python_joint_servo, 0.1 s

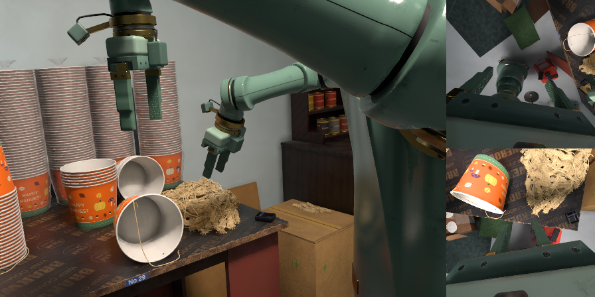R joints 110 82 -107 131 89 -96 107, 446 -394 209, 38 -22 -90, -42 -90 5, 44. L joints 131 4 -99 77 157 -111 107, 474 -29 393, 0 0 -100, 0 -100 0, 110. Torso joints 269. Camera 230 590 467, 18 -96 -20, -98 -18 -6
right.servo_j([1.923, 1.423, -1.865, 2.287, 1.558, -1.674, 1.862])
right.gripper.move(0.044)
left.servo_j([2.285, 0.071, -1.723, 1.351, 2.739, -1.938, 1.874])
left.gripper.move(0.110)
torso.move(0.269)

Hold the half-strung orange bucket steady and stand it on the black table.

right.servo_j([1.879, 1.278, -1.992, 2.269, 1.312, -1.631, 2.168])
left.servo_j([2.282, 0.071, -1.724, 1.351, 2.738, -1.937, 1.873])
